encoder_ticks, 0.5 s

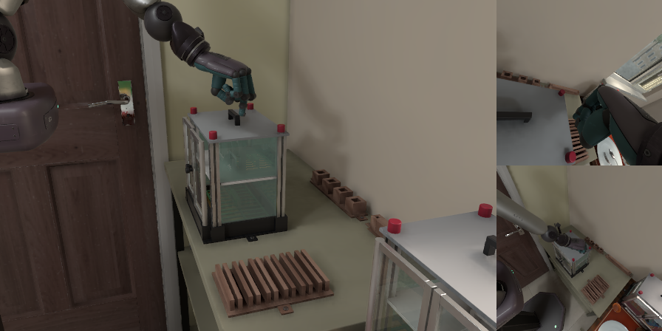R joints -53 39 -57 124 4 -7 40, 526 -36 298, 18 -11 -98, 84 -50 21, 0, tips 21 44 81, 18 48 125, 6 44 74, -10 40 66, -22 39 60. Torso joints 839. Base. Camera 282 -883 506, 27 90 -35, 96 -30 -1
1440,2487,1394,3464,2099,1968,2505,0,21,44,81,18,48,125,6,44,74,-10,40,66,-22,39,60,839,0,0,2048

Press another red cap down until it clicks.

1572,2568,1492,3287,2103,2024,2511,0,21,44,81,17,48,124,5,44,74,-10,40,67,-22,39,60,840,0,0,2048
